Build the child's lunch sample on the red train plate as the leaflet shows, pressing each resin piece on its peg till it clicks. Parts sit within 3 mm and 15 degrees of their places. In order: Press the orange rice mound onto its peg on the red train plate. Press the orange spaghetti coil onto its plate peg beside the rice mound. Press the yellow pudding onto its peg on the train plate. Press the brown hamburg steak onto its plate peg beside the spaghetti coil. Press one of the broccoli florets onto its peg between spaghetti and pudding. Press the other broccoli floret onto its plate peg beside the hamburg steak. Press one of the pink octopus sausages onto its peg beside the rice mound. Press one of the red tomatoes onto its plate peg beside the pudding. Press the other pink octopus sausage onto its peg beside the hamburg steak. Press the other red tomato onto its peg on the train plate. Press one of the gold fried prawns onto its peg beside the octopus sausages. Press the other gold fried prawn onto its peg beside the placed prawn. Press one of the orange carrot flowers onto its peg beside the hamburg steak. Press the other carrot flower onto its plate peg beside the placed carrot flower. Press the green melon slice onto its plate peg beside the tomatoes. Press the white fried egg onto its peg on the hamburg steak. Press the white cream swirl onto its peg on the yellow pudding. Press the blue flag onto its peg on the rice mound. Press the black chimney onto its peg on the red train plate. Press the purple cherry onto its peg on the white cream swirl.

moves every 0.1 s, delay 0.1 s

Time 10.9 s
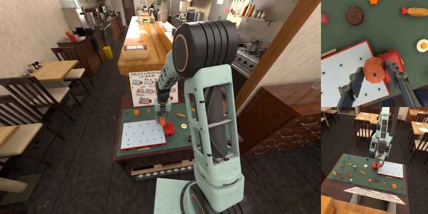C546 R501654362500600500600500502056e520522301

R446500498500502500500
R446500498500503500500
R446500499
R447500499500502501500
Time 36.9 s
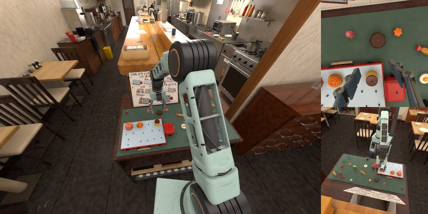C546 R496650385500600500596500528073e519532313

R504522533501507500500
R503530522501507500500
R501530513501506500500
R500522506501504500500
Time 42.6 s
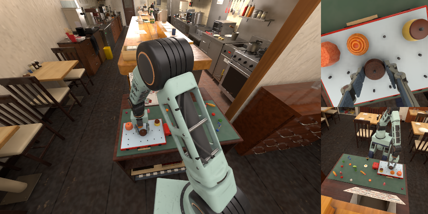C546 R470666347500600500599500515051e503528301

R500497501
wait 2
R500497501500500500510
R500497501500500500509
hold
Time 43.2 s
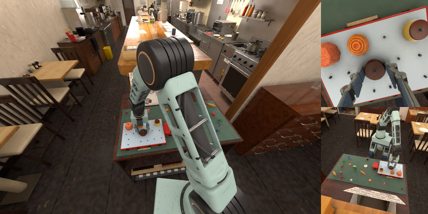C546 R470665348500600500599500515057e503528301

hold
R500497499
R500489499
R502483501
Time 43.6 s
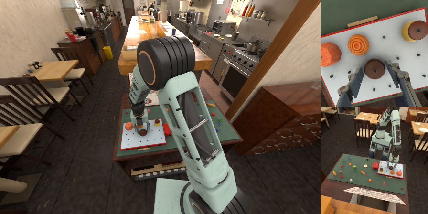C546 R470664347500600500599500515060e503528301

R506480502
R517481508500501500488
R531485514
R542490520500500500500
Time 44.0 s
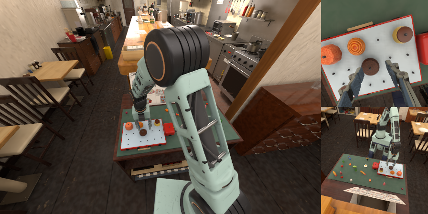C546 R475655350500600500599500514053e508524297

R547494521
R548496522
R549497522
R549499523
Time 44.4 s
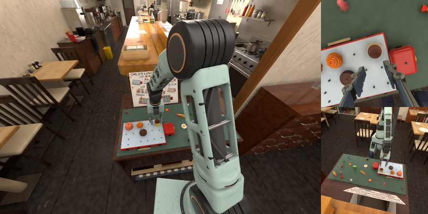C546 R496653359500600500599500515048e518522299

R548500523
R549500523
R549500522
R549500522
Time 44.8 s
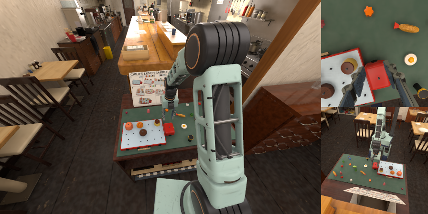C546 R517652369500600500599500515048e527523304

R548501522
R548501523
R549502523
R550504523
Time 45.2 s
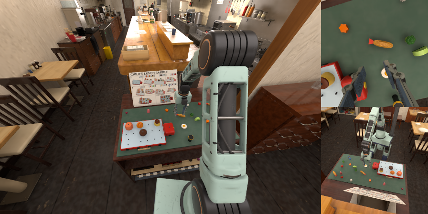C546 R539653379500600500599500515048e536527310

R548507522
R545510521e518519517
R539514518e516520516
R528516514e513518513
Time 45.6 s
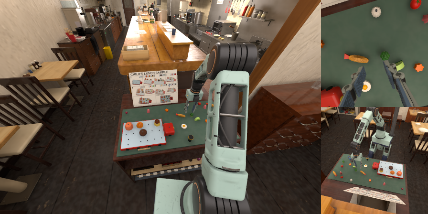C546 R559656389500600500599500515048e546534317

R516515507e507512509
R506510503
hold
hold
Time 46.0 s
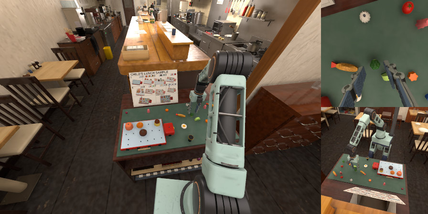C546 R565662391500600500599500515048e550541321

hold
R500509500
R501519500
R501521500
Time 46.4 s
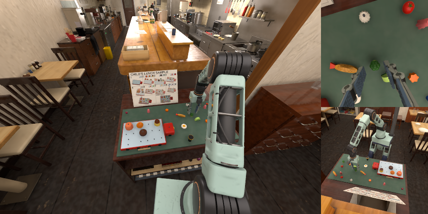C546 R566664392500600500599500515048e550541322

R500515501
R500509500
R500505500
R500502500
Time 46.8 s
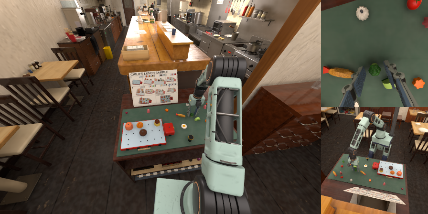C546 R566670392500600500599500515048e551545324

hold
R500500500500500500460
R500500500500500500460
R500500500500500500460
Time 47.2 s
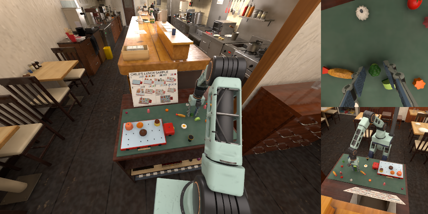C546 R566671392500600500599500515043e551545325

R500500500500500500462
hold
hold
R500498500
